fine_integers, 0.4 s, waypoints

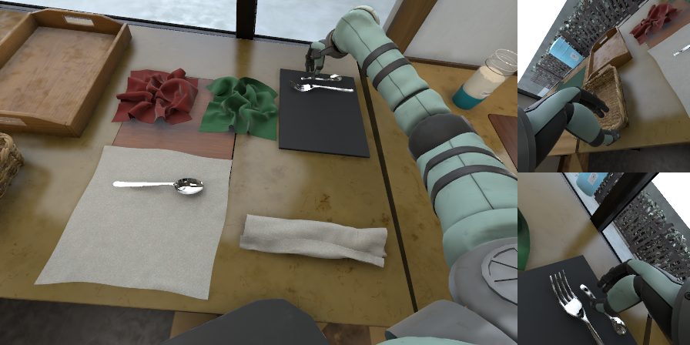R 689 -447 42, 0 0 -100, 99 -14 0, 22, tips 13 22 105, 18 57 105, 3 56 105. L 419 348 143, 0 0 -100, -100 -1 0, 34, tips 13 -16 104, 18 -63 105, 3 -62 105. Base. Head -23 46. Camera 192 -31 498, 44 -27 -85, -38 -92 10
68938,-44661,4219,-23691,-20620,30,2175,1321,2225,10452,1778,5683,10524,310,5637,10517,41908,34847,14271,-22321,22104,39,3401,1288,-1598,10398,1790,-6279,10537,343,-6240,10517,0,0,0,-3987,7995

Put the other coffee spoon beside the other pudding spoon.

68788,-44250,2806,-23693,-20620,25,2170,1305,2237,10453,1773,5664,10543,307,5641,10518,41898,34847,14274,-22320,22106,37,3392,1302,-1668,10398,1786,-6211,10534,347,-6213,10513,9,8,5,-3973,7999
